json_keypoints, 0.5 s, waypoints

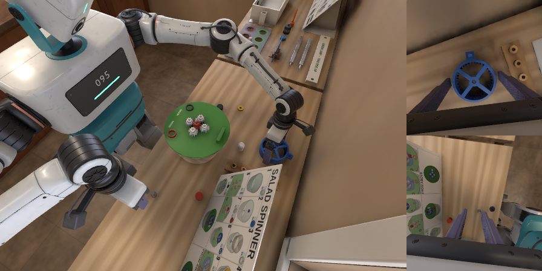R 370 -201 203, 0 -1 -100, -100 -2 0, 40. L 652 232 27, 13 -2 -99, -13 -99 0, 128. Base. Camera 594 -219 745, -26 44 -86, 87 49 -1
{"right": {"points": [369.9, -199.8, 322.8, 399.8, -199.9, 202.8, 340.1, -201.2, 202.8]}, "left": {"points": [635.8, 234.0, 146.2, 642.2, 158.7, 27.2, 661.8, 305.4, 27.5]}, "base": [0.0, 0.0, 0.000]}

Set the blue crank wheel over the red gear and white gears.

{"right": {"points": [370.8, -199.7, 322.8, 399.7, -199.9, 202.6, 340.1, -201.2, 203.0]}, "left": {"points": [635.9, 234.3, 146.8, 645.5, 182.0, 27.8, 658.8, 282.8, 28.0]}, "base": [-0.6, 0.0, 0.000]}
